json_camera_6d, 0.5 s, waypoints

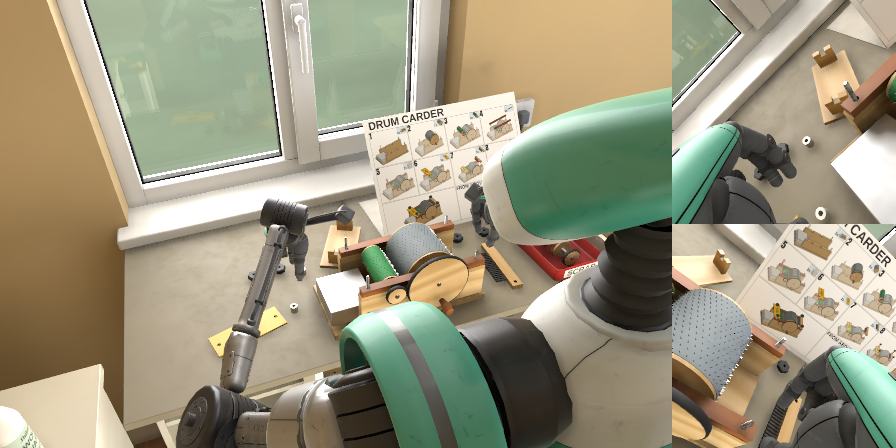R 294 20 1026, 6 80 59, -27 -56 79, 17, tips 15 25 124, 15 69 125, 6 43 74, -10 40 66, -22 39 60. L -75 83 1028, 4 81 59, 15 57 -80, 36, tips 15 -21 124, 24 -71 125, 6 -72 125, -10 -40 66, -21 -40 59. Base. Camera 1655, -5 -80 -59
{"right": {"position": [0.294, 0.020, 1.026], "rotation": [-0.961, 0.208, -0.181, -0.268, -0.557, 0.786], "gripper": 0.017, "thumb": [0.015, 0.025, 0.124], "index": [0.015, 0.069, 0.125], "middle": [0.006, 0.043, 0.074], "ring": [-0.010, 0.040, 0.066], "little": [-0.022, 0.039, 0.060]}, "left": {"position": [-0.075, 0.083, 1.028], "rotation": [0.987, -0.125, 0.100, 0.154, 0.573, -0.805], "gripper": 0.036, "thumb": [0.015, -0.021, 0.124], "index": [0.024, -0.071, 0.125], "middle": [0.006, -0.072, 0.125], "ring": [-0.010, -0.040, 0.066], "little": [-0.021, -0.040, 0.059]}, "base": [0.000, 0.000, 0.000]}

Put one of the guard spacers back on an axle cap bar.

{"right": {"position": [0.343, 0.006, 1.034], "rotation": [-0.961, 0.208, -0.181, -0.269, -0.556, 0.786], "gripper": 0.017, "thumb": [0.016, 0.025, 0.124], "index": [0.015, 0.069, 0.125], "middle": [0.006, 0.043, 0.075], "ring": [-0.010, 0.040, 0.066], "little": [-0.021, 0.039, 0.060]}, "left": {"position": [-0.101, 0.132, 1.073], "rotation": [0.996, -0.080, 0.037, 0.077, 0.581, -0.810], "gripper": 0.025, "thumb": [0.015, -0.025, 0.124], "index": [0.024, -0.068, 0.125], "middle": [0.007, -0.068, 0.125], "ring": [-0.010, -0.041, 0.066], "little": [-0.021, -0.039, 0.059]}, "base": [0.000, 0.000, 0.000]}
